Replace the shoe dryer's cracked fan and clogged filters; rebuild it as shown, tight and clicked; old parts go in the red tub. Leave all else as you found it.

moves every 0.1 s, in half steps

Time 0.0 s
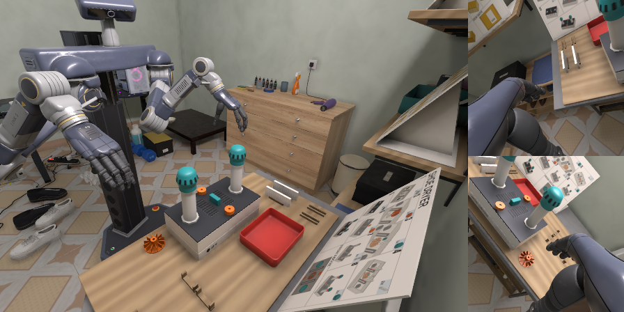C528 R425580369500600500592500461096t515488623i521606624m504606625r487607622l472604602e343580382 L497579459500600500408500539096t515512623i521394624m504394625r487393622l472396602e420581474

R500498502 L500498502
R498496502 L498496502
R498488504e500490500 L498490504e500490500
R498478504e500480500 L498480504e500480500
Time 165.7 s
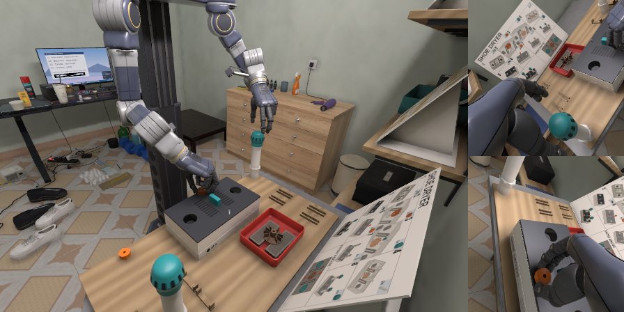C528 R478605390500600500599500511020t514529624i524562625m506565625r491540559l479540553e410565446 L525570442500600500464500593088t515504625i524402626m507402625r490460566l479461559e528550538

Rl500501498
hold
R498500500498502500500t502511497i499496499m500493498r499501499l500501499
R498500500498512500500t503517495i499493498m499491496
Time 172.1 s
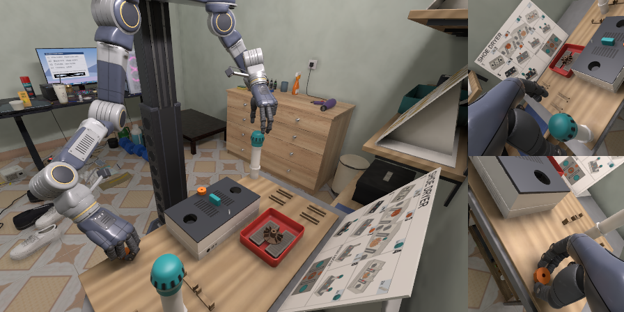C528 R433624347499600500597501475021t515527624i524563625m506563625r490540563l479539556e400561425 L525570442500600500464500593088t515504625i524402626m507402625r490460566l479461559e528550538

R502460502500484500500t500512497r500500497
R506424502498468498500t500513497r500500497l500500498
R519406508500454498500t501514496i499493498m500493497r500500497l500500498
R537404515502446500500t501516496i499492498m500492497l500501498e482476448
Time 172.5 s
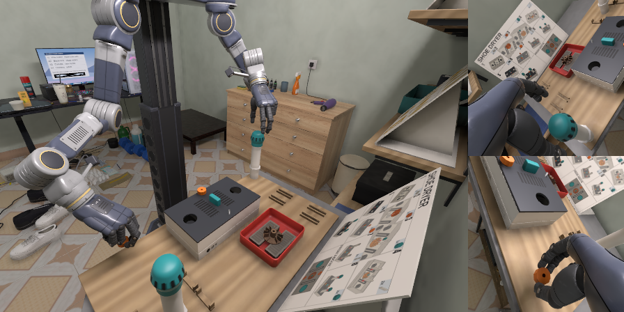C528 R435610348500600499600500497021t515528624i524563625m506563625r491540559l479539553e398559420 L525570442500600500464500593088t515504625i524402626m507402625r490460566l479461559e528550538

R559414521500442500500r500501498e490474443
R576430528500442500500l500501499e505474442
R592450533502444500500r499501499l500501499
R600470534502448500500
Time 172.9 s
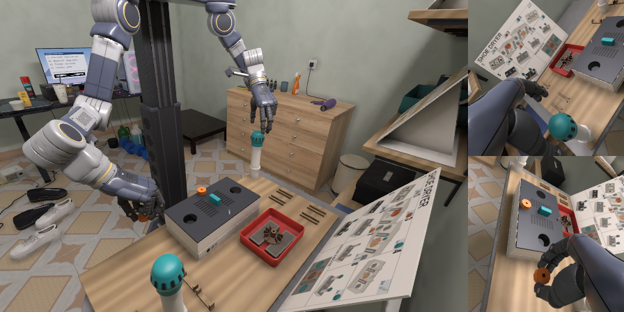C528 R451595353500600499592501539020t515528624i524562625m507563625r490541557l479541552e399553409 L524570442500600500464500593088t515504625i524402626m507402625r490460566l479461559e528550538

R601484536500452500500
R603492536500456498500r500502499l500501499
R603496538500456498500
R603498536500456500500
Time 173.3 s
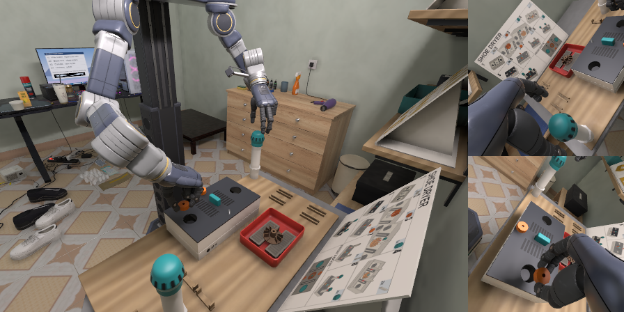C528 R474593361500600500573500569020t515528624i524562625m507563625r490542556l478542551e410548398 L525570442500600500464500593088t515504625i524402626m507402625r490460566l479461559e528550538

R603500536500456500500
R599504536500456498500
R586512531500458498500
R566516523500464498500
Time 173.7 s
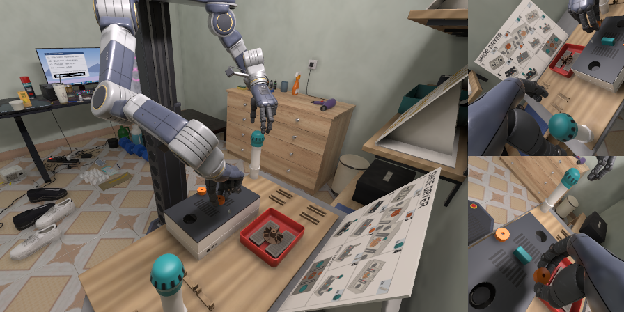C528 R495595368499600500546500589020t515528624i524562625m507563625r490542556l478542551e429539391 L525571442500600500464500593088t515504625i524402626m507402625r490460566l479461559e528550538

R535510515498480498500
R508502505498494498500
hold
hold
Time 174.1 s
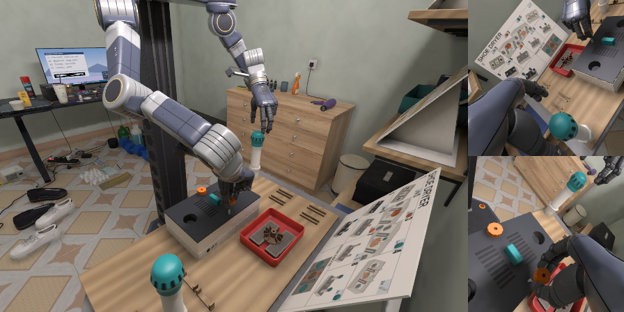C528 R500596369500600500537500593020t515528624i524562625m507563625r490542556l478542551e435536390 L525570442500600500464500593088t515504625i524402626m507402625r490460566l479461559e528550538

R498498502
hold
R500508502
R498526502500500502500
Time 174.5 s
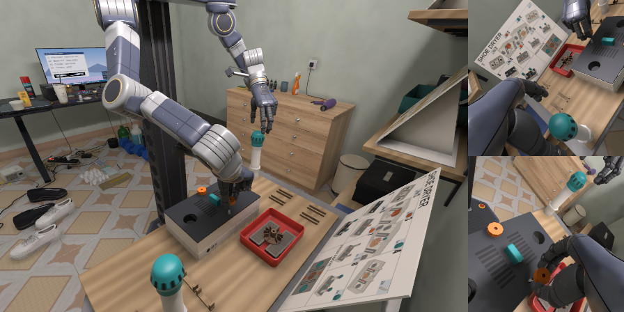C528 R500597369500600500538500593020t515528624i524562625m507563625r490542556l478542551e435536391 L525571442500600500464500593088t515504625i524402626m507402625r490460566l479461559e528550538

R498532502
R498524502
R498516502
R498514502
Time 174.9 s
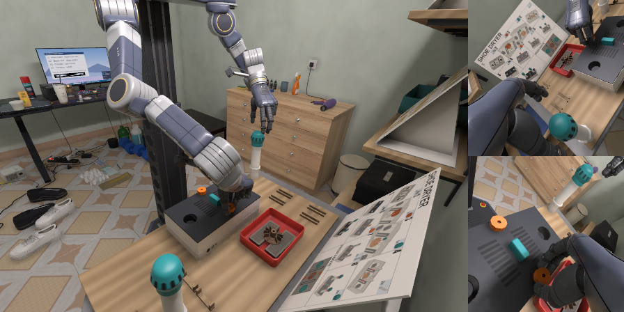C528 R500603369500600500538500593020t515528624i524562625m507563625r490542556l478542551e438536391 L525570442500600500464500593088t515504625i524402626m507402625r490460566l479461559e528550538

R498510502500506500500
R498502500500516500500
R498502500500542500500e455530509
R498504500500576500500
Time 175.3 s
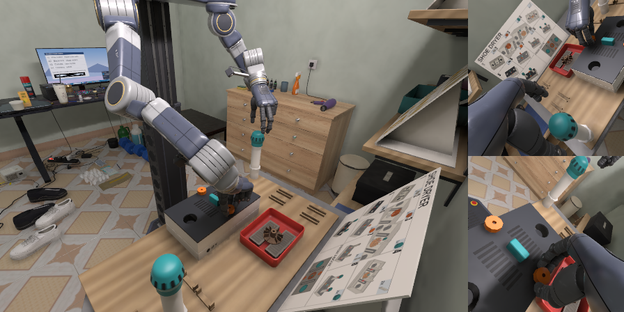C528 R500604369499600500551500586020t515528624i524563625m507563625r490542556l478542551e433539392 L525570442500600500464500593088t515504625i524402626m507402625r490460566l479461559e528550538

R498502502500598500500
R498502502500608500500
R498504502500610500500
R498502502498612500500
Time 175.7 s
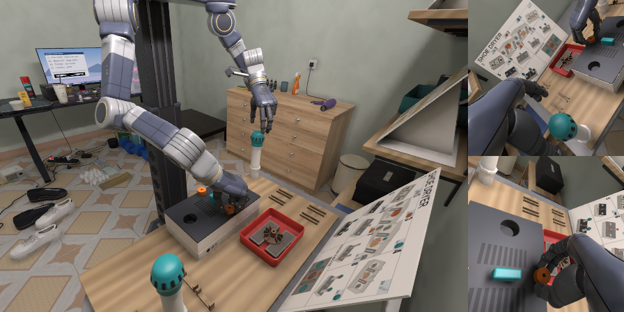C528 R500604369499600501597501526020t514528624i524562625m507563625r490542556l478542551e417554408 L524570442500600500464500593088t515504625i524402626m507402625r490460566l479461559e528550538

R498502502498592498500
R498502500500548498500t503516496
hold
hold
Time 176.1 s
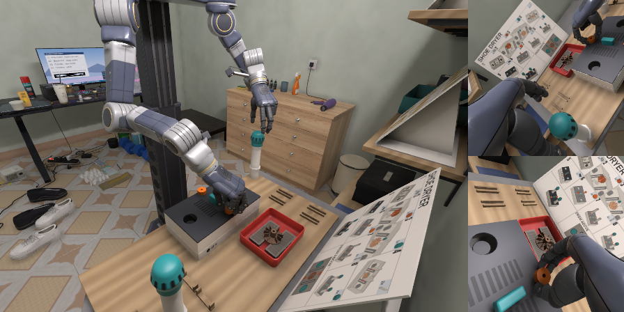C528 R500604369500600501599500485020t514528624i524562625m507563625r490542556l478542551e414560418 L525570442500600500464500593088t515504625i524402626m507402625r490460566l479461559e528550538

hold
R498502502500498500500t501509498i499496499m500495499
R498502502500496500500t500501500i500499500m500499500
R498502502500494500500t500499500i500501500m500501500
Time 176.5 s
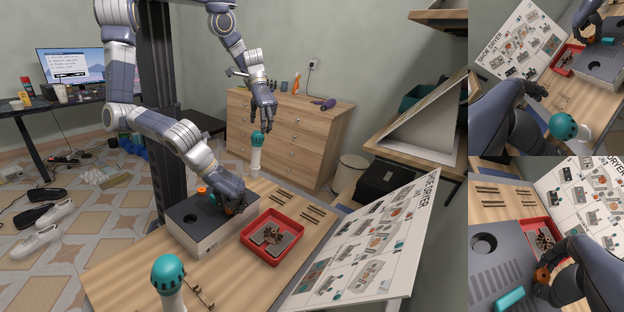C528 R500604369500600500599500486021t515527624i524562625m507563625r490542556l478542551e414560418 L525570442500600500464500593088t515504625i524402626m507402625r490460566l479461559e528550538

R498502502500486502500t500498500i500503500m500503500
R498502502500460502500t500497500i500504500m500504500
R498500502500434500500t500493500i500508500m500508500r500499502l500499501
R498498500500422498500t500492500i500511500m500510500r500499504l500498504
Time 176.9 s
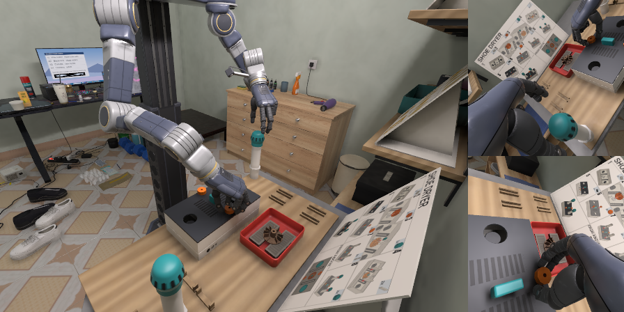C528 R500605369499600500600501507028t514524624i524566625m507567625r490542556l478542551e416556411 L525570442500600500464500593088t515504625i524402626m507402625r490460566l479461559e528550538

R498498500500420498500l501498506
R500498502500420500500r500499506
R500496502500426500500
R500496502502454500500t501500500i499500500r500499505l500500502
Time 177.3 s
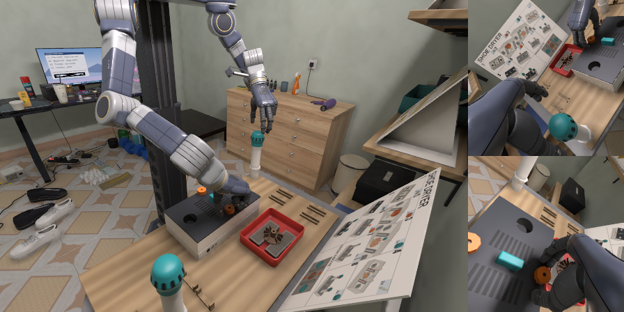C528 R500605369499600500574501567044t514517624i524576625m507576625r490540563l479539557e425546397 L525570442500600500464500593088t515504625i524402626m507402625r490460566l479461559e528550538

Rr500500502
Rr500500502l500500502
hold
hold
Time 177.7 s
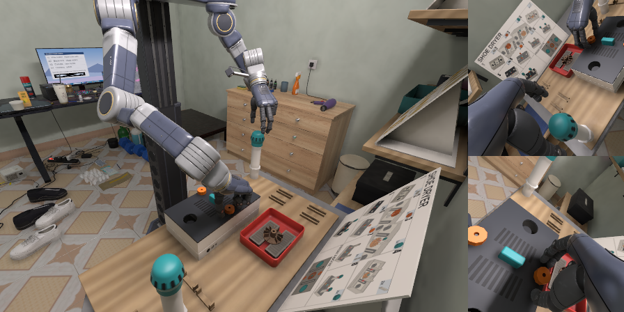C528 R500604369499600501569500572044t515517624i523576625m507576625r490540566l479539559e427544396 L525570442500600500464500593088t515504625i524402626m507402625r490460566l479461559e528550538

hold
R498500502
R498500502
hold
hold
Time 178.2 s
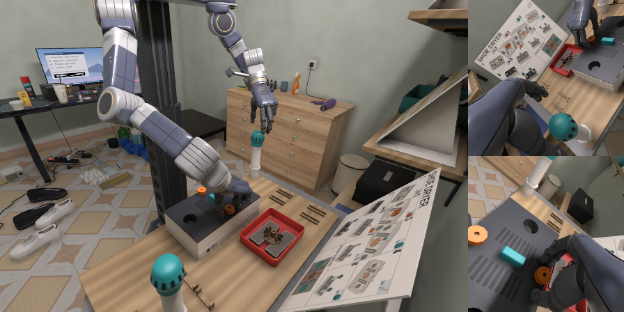C528 R500605369499600501570500572044t515517624i523576625m507576625r490540566l479539559e427544396 L525570442500600500464500593088t515504625i524402626m507402625r490460566l479461559e528550538

R505496514498500498500e496500500
R512494527e494506504
R508494529
R500496528t500501500
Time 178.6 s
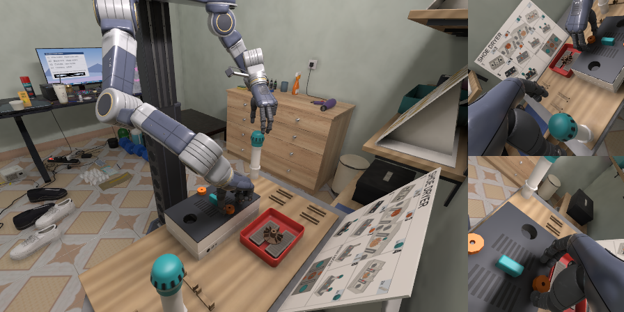C528 R501604373500600500570500572048t515514625i523576625m507576625r490540566l479539559e425546397 L525571442500600500464500593088t515504625i524402626m507402625r490460566l479461559e528550538

R502498528
R512500529t500506500
R524500526500498500500t500508499
R533498517t499510499
